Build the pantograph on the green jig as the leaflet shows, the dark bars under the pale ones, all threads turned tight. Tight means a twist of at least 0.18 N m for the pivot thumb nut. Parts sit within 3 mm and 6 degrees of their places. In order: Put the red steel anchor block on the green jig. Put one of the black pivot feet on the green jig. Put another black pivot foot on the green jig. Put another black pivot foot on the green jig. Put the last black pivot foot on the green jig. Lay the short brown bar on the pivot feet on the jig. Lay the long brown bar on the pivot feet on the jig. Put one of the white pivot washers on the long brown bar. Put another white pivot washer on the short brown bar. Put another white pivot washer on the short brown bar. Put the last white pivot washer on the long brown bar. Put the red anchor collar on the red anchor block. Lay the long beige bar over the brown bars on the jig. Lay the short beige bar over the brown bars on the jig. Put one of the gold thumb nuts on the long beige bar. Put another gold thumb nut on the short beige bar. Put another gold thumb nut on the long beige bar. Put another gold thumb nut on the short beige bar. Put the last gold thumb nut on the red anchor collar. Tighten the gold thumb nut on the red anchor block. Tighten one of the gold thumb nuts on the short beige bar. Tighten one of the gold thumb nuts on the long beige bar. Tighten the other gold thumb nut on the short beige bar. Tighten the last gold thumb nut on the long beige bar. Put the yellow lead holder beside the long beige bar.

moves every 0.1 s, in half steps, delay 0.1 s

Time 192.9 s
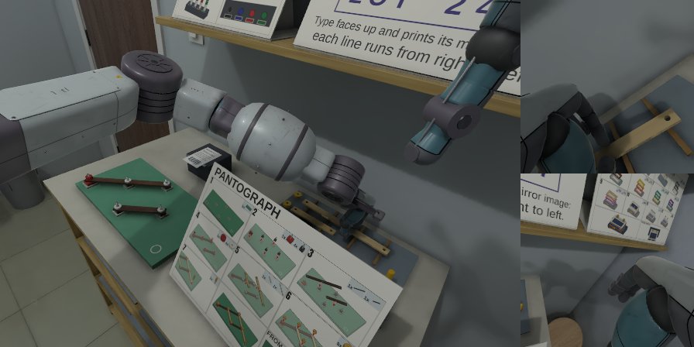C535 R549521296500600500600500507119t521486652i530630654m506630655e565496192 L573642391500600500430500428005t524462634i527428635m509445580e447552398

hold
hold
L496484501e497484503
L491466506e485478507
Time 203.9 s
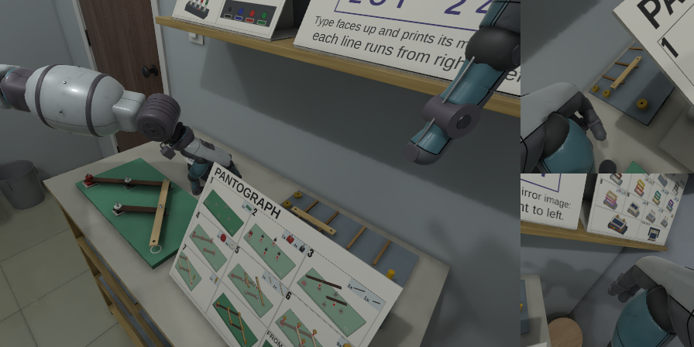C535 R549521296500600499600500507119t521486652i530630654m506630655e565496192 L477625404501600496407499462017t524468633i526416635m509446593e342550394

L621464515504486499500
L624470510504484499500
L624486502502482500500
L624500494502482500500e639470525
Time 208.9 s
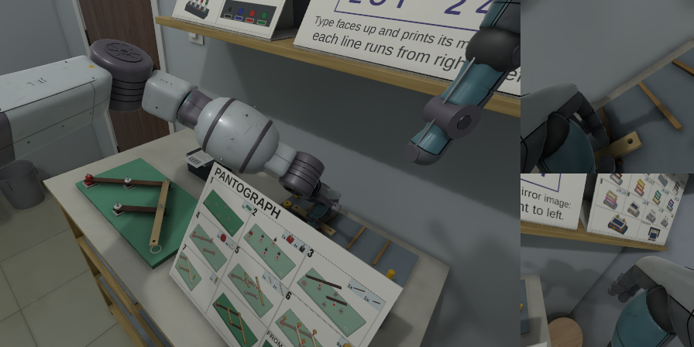C535 R549521296500600499600500507119t521486652i530630654m506630655e565496192 L553646399500600500433500426005t524462633i527427636m509446581e429549404

L442424515500510500500e424460516
L417428521500514500500t501494498m500499499e393464516
L397438526498518500500e370472514
L389444528498518500500
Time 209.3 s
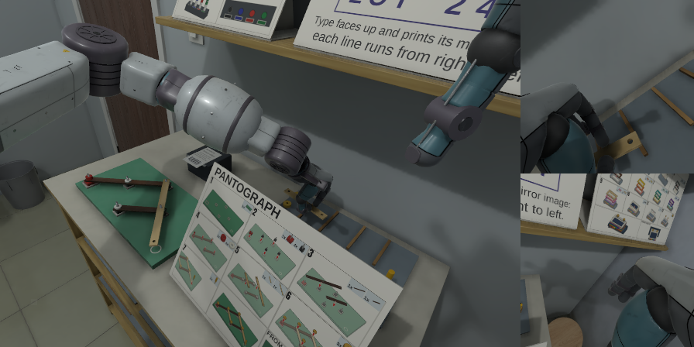C535 R549521296500600499600500507119t521486652i530630654m506630655e565496192 L542632402500600501428500431005t524462633i527427636m509445580e415542407

L381460525499518502500
L380464524499516502500
L378470522498516500500
L377474520498514500500
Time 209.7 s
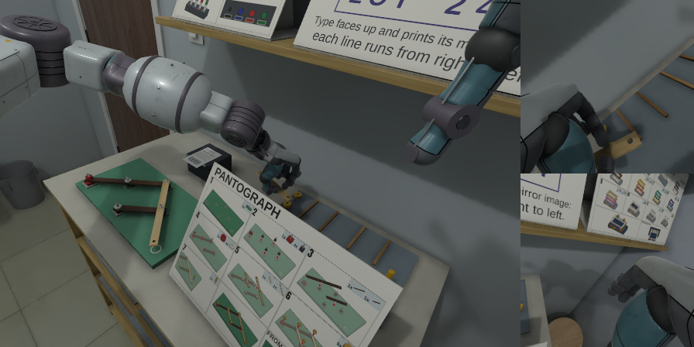C535 R549521296500600500600500507119t521486652i530630654m506630655e565496192 L519622407500600501420500440005t524462634i527427636m509444579e386540407

L375482517499514502500
L374486515499514502500
L372494515499514502500
L372500513499514502500
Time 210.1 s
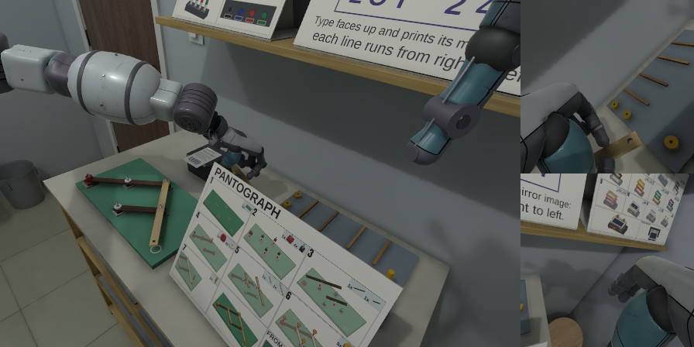C535 R549521296500600500600500507119t521486652i530630654m506630655e565496192 L494617411500600501414501449005t524462634i527427636m509444579e356545401

L373506511498514500500e375540430
L373512509498514500500e384546424
L373518509499514502500e389552419
L374520506499516502500
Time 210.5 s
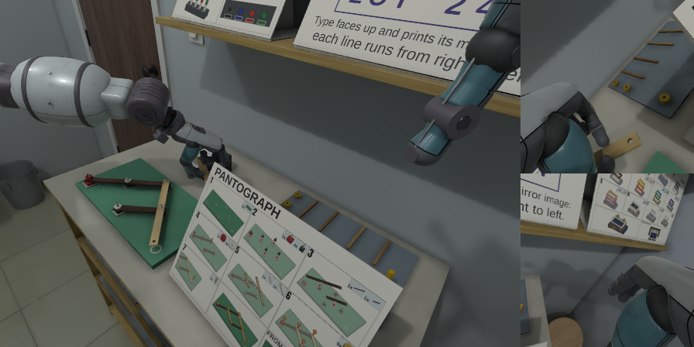C535 R549521296500600500600500507119t521486652i530630654m506630655e565496192 L468618413500600501410501457005t524462634i527427636m509444579e330553387

L374526504497516503500
L374530504499516502500e413532409
L376532504498514500500e423536407
L378538504498514500500e432532409
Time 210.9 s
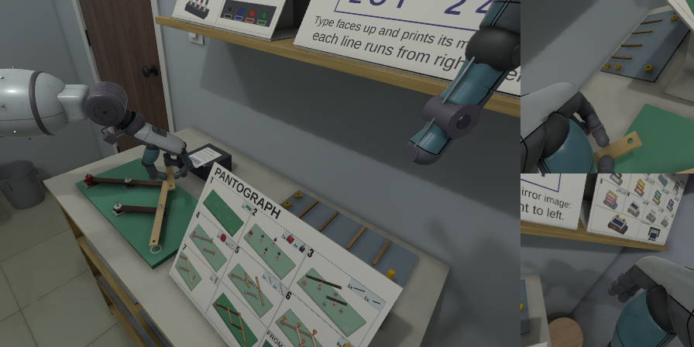C535 R549521296500600500600500507119t521486652i530630654m506630655e565496192 L442623414500600501405500468005t524462634i527427636m509444579e310561369

L384538502499516502500e444524418
L389540501499516502500e454518426
L410532500499512502500e466514440
L433526501499508502500e478512458
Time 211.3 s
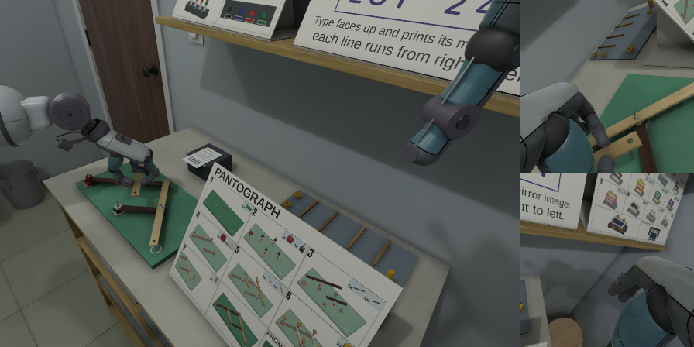C535 R549521296500600500600500507119t521486652i530630654m506630655e565496192 L421629415500600501403500477005t524462634i527427636m509444579e298567351

L461516501
hold
hold
hold
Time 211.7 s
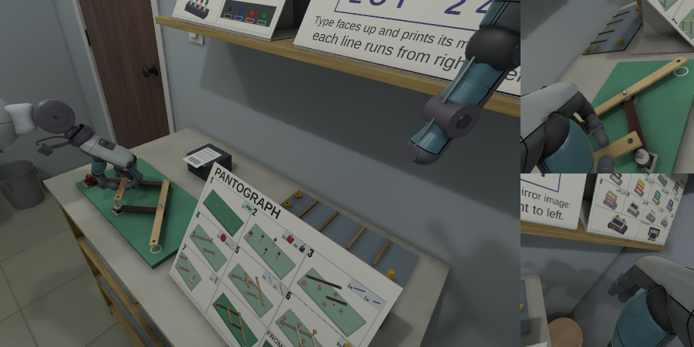C535 R549521296500600500600500507119t521486652i530630654m506630655e565496192 L409634415500600500402500482005t524462634i527427636m509444579e294569344

L500500500500502500500
hold
L500500500500500500500
L496502499498500500500
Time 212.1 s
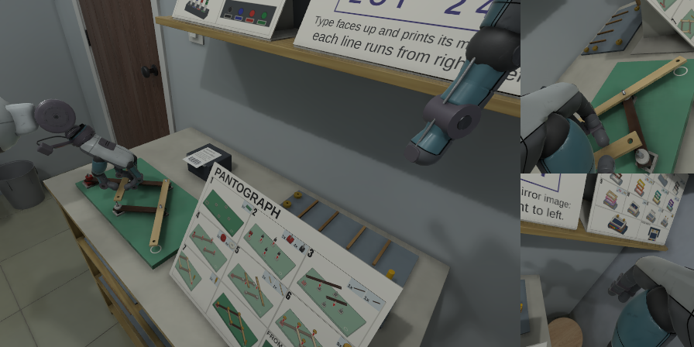C535 R549521296500600500600500507119t521486652i530630654m506630655e565496192 L409634415499600500402499483005t524462634i527427636m509444579e294569344

L487504499496500499500
L484508500493500497500
L490512500496500499500
L496514501
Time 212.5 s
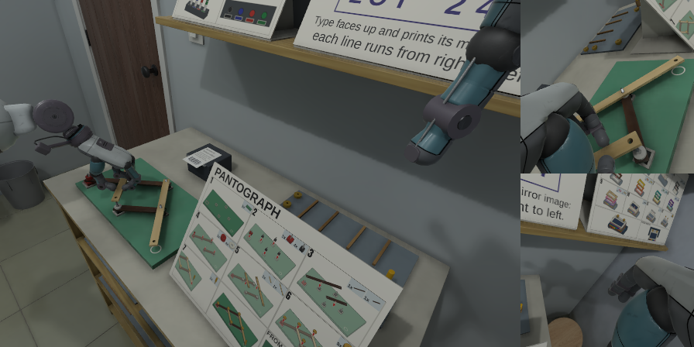C535 R549521296500600500600500507119t521486652i530630654m506630655e565496192 L407635414500600498402500483005t524462634i527427636m509444579e294569343

L500514500
L500514500
L500512500
L500508500
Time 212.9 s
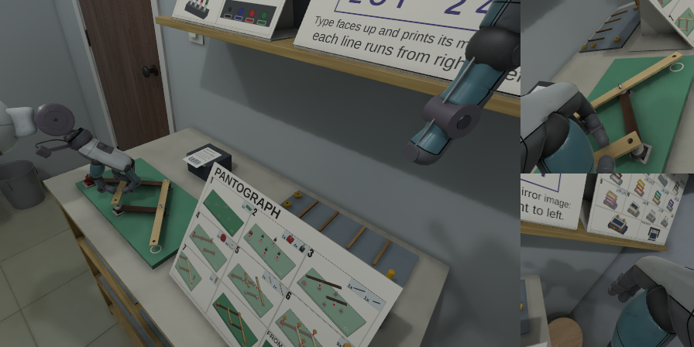C535 R549521296500600500600500507119t521486652i530630654m506630655e565496192 L406638415500600497402499483005t524462634i527427636m509444579e294569344

hold
hold
hold
L502502500500500510500
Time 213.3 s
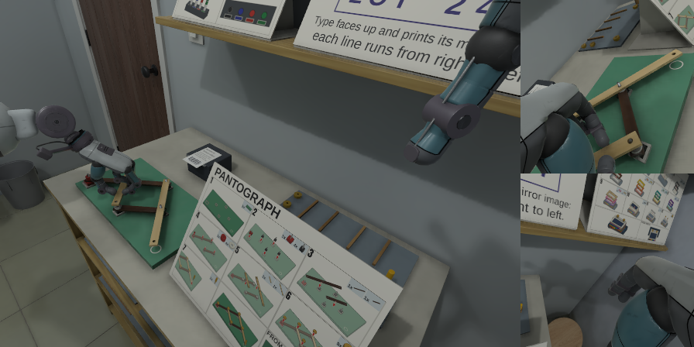C535 R549521296500600500600500507119t521486652i530630654m506630655e565496192 L406639415500600497402499483005t524462634i527427636m509444579e294569344

L504502499499498521500e513480532
L508502500497500523500
L507504503498500519500
L505506503
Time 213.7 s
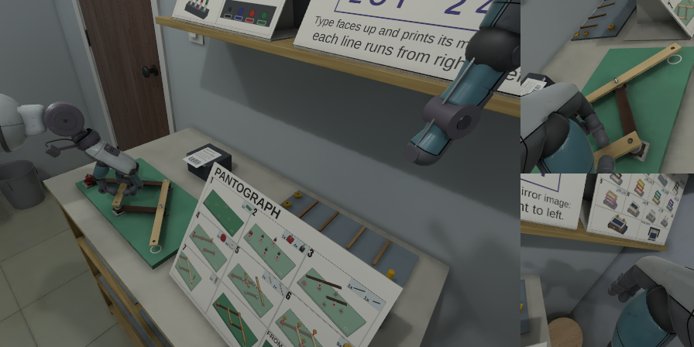C535 R549521296500600499600500507119t521486652i530630654m506630655e565496192 L407639414488599496402487483005t524462634i527427636m509444579e296566349

L500508500
L496506499500500492500
L494506499502500483500
L494506499503500479500
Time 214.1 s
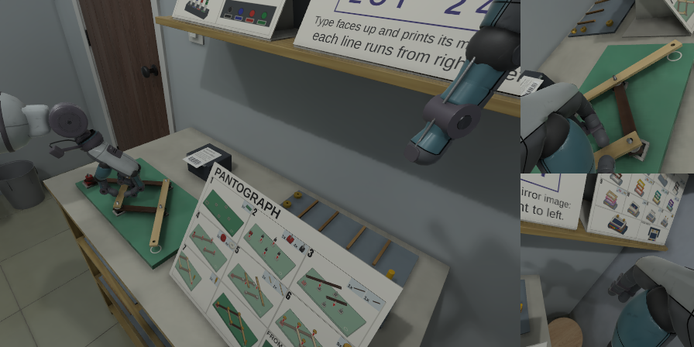C535 R549521296500600500600500507119t521486652i530630654m506630655e565496192 L407641415488599496402488482005t524462634i527427636m509444579e297565351

L495506497503500479500
L498504499
hold
hold
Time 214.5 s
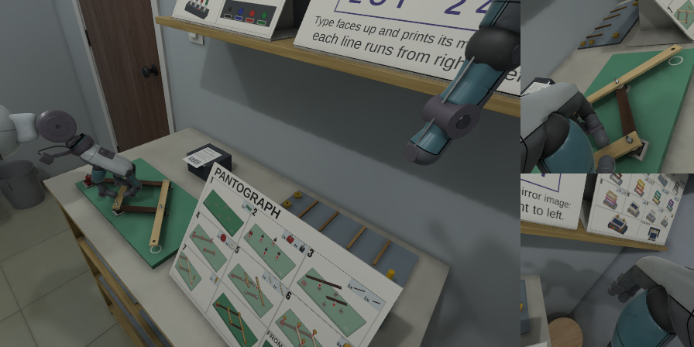C535 R549521296500600500600500507119t521486652i530630654m506630655e565496192 L406642414500600498402499482005t524462634i527427636m509444579e294569344

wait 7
Lt501496498
Lt500498499i500502499
Lt500501500i500499500
hold
Lt500501500i500498500
Lt500502500
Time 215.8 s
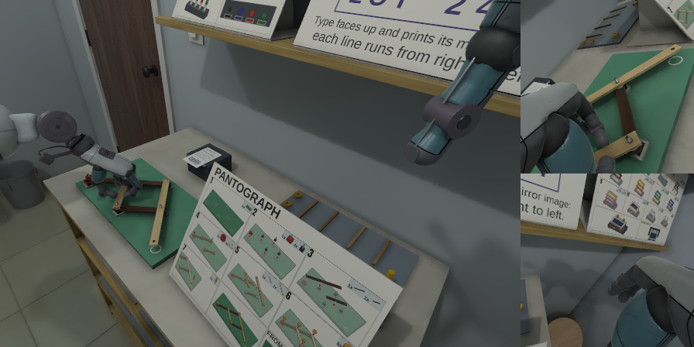C535 R549521296500600500600500507119t521486652i530630654m506630655e565496192 L406642414499600498402499482006t524462634i527427636m509444579e294569344

Lt500503500i500497500
Lt500506500i499492500m500501506
Lt500507500i498490500m500500507
Lt500504500i499493500m500500507
Lt501500500m500500507
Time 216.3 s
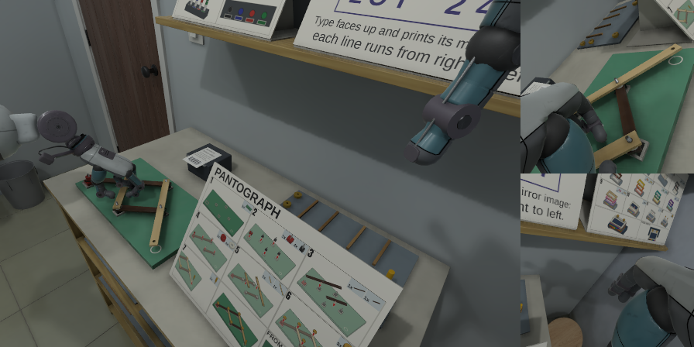C535 R549521296500600500600500507119t521486652i530630654m506630655e565496192 L406642414499600498402499482018t524470633i526417636m509445585e294569344

Lt500498500m499501506
Lt500499500
L500490500m500500502
L500480500e497502495
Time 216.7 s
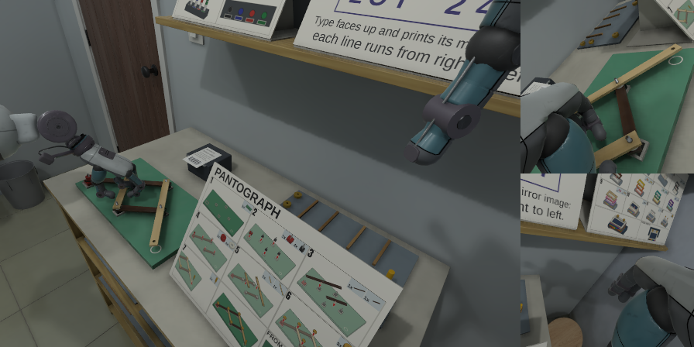C535 R549521296500600500600500507119t521486652i530630654m506630655e565496192 L406642414499600498402499482017t524469633i526415636m508446592e294569344

L500460500e496504493
L500444500e497498495
L500432500e497496497
L500430500
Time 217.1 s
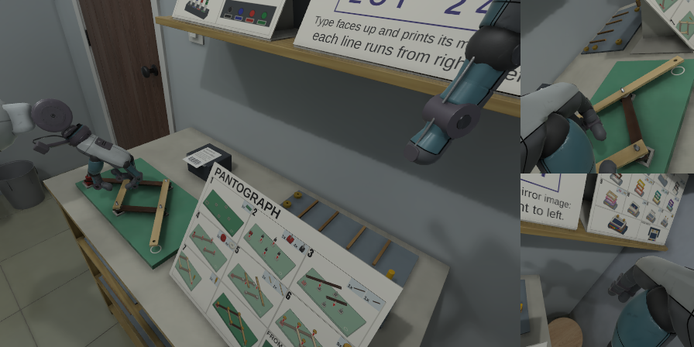C535 R549521296500600500600500507119t521486652i530630654m506630655e565496192 L406633414500600498402499482017t524468633i526415636m509445592e294569343

L500452500
hold
hold
L500502502
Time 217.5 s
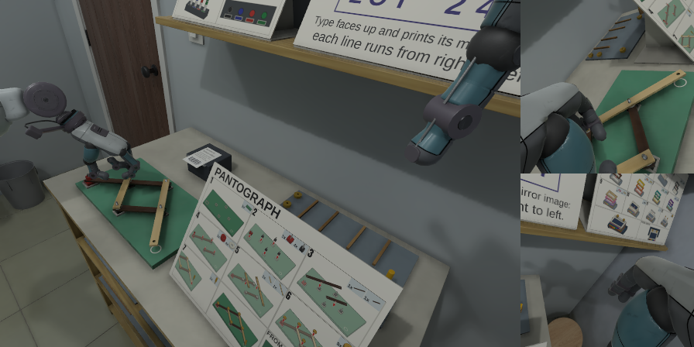C535 R549521296500600500600500507119t521486652i530630654m506630655e565496192 L406625414500600498402499482017t524468633i526415636m509445592e293568343

hold
hold
Lt500500501i500499502m500500501
Lt500506509i499491511m499499512
Lt500522518i501474518m498485539
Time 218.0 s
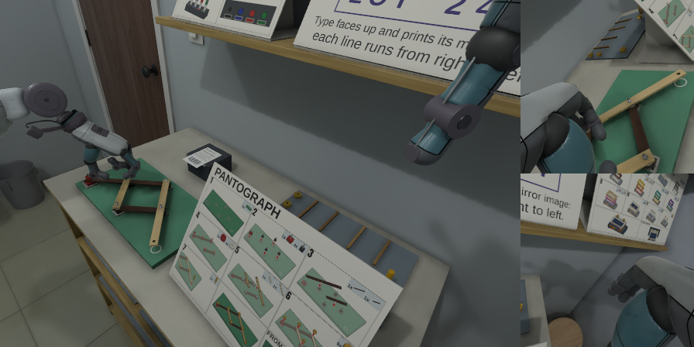C535 R549521296500600500600500507119t521486652i530630654m506630655e565496192 L406625414499600498402499482018t524469634i526414637m509446594e293568343

Lt502536517i506463514m499459554
Lt501532509i505471506m501436544
Lt497523500i506487501m502444521
Li504495499m502466503
